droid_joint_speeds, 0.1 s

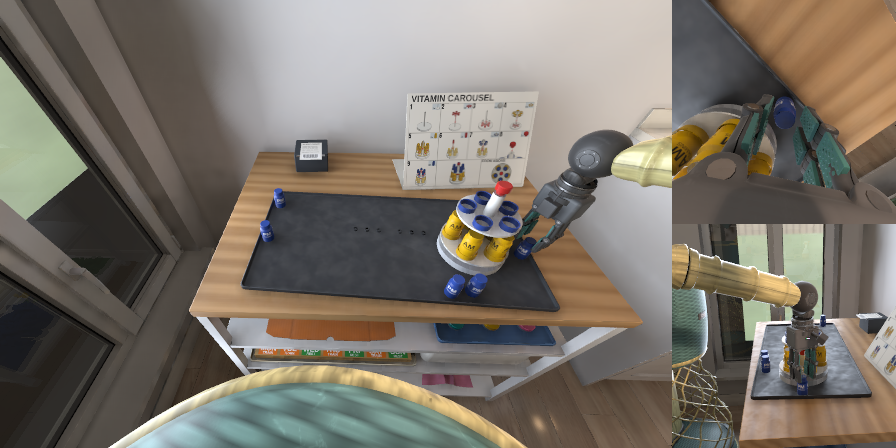R joints 128 54 45 111 107 72 94, 691 -322 878, 0 0 -100, -75 -67 0, 38. Torso joints 521. Camera 128 22 1372, 67 20 -71, 29 -96 0

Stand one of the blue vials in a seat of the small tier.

[-0.01, 0.00, -0.01, 0.00, -0.01, -0.02, 0.00, 0.66, 0.000]
